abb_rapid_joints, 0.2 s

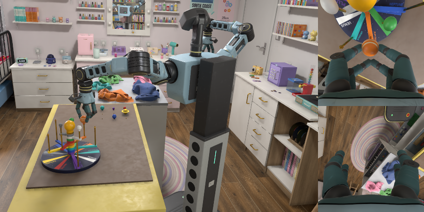R joints 14 130 -8 102 -51 91 94, 353 -443 371, 0 0 -100, 0 100 0, 112, tips 19 -66 131, 19 66 131, -19 66 131, -19 -66 131. L joints 54 132 -73 116 -74 71 -7, 208 568 182, 0 0 -100, 99 15 0, 28, tips 19 21 130, 19 -24 131, -19 -5 125, -19 5 125. Torso joints 723. Base. Camera -1008 1180 766, 70 -62 -36, -65 -76 5
T_ROB_R: MoveAbsJ [14.4,129.5,-7.7,101.9,-50.5,91.0,94.4], vmax, fine, tool0;
T_ROB_R: g_MoveTo 111.7;
T_ROB_R: Set_thumb [18.6,-65.9,131.1];
T_ROB_R: Set_index [18.6,65.7,131.2];
T_ROB_R: Set_middle [-18.6,65.7,131.2];
T_ROB_R: Set_ring [-18.6,-65.7,131.2];
T_ROB_L: MoveAbsJ [54.2,132.1,-72.7,115.8,-73.5,71.3,-6.5], vmax, fine, tool0;
T_ROB_L: g_MoveTo 28.3;
T_ROB_L: Set_thumb [19.1,20.6,130.2];
T_ROB_L: Set_index [18.6,-23.9,130.9];
T_ROB_L: Set_middle [-18.6,-4.8,125.2];
T_ROB_L: Set_ring [-18.6,5.4,125.4];
Set_torso [723.5];
Set_base [0.0,0.0,0.0];

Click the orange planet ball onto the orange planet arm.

T_ROB_R: MoveAbsJ [14.0,129.7,-7.2,102.0,-50.4,91.0,94.7], vmax, fine, tool0;
T_ROB_L: MoveAbsJ [53.9,130.9,-74.5,115.2,-74.3,69.4,-6.5], vmax, fine, tool0;
T_ROB_L: g_MoveTo 12.7;
T_ROB_L: Set_thumb [19.0,-11.2,113.1];
T_ROB_L: Set_index [17.6,25.3,97.6];
T_ROB_L: Set_middle [-18.6,21.7,104.4];
T_ROB_L: Set_ring [-18.6,-22.4,104.6];
Set_base [0.1,-0.1,0.0];
